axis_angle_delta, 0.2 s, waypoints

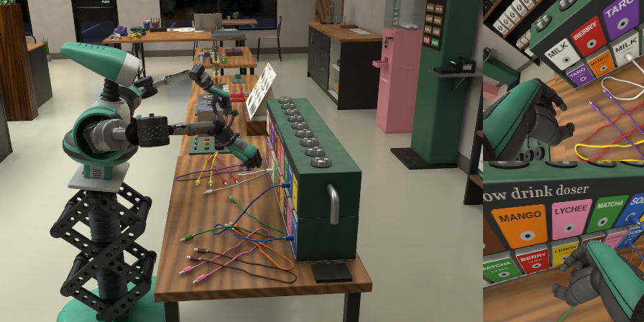R 586 -121 184, 26 44 -86, 80 -59 -6, 14, tips 15 26 124, 15 67 125, 6 44 74, -10 40 66, -21 40 59. L 476 327 262, 0 -1 -100, -99 -17 0, 13, tips 15 -27 124, 15 -67 126, 6 -43 74, -10 -41 66, -22 -40 59. Base. Camera 455 -1890 875, 5 93 -36, 100 -5 -2

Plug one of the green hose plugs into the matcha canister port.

right position: -0.8 0.7 -2.5; rotation: -0.09 -0.06 0.99 16.8; gripper: 1.4; thumb: 0.0 -0.1 0.0; index: 0.0 0.0 0.0; middle: 0.0 -0.1 -0.1; ring: 0.0 0.0 -0.1; little: 0.0 0.0 0.0
left position: 0.0 0.0 0.0; gripper: 1.4; thumb: 0.0 0.0 0.0; index: 0.0 0.0 0.0; middle: 0.0 0.0 0.0; ring: 0.0 0.0 0.0; little: 0.0 0.0 0.0
base: 0.0 0.0 0.0
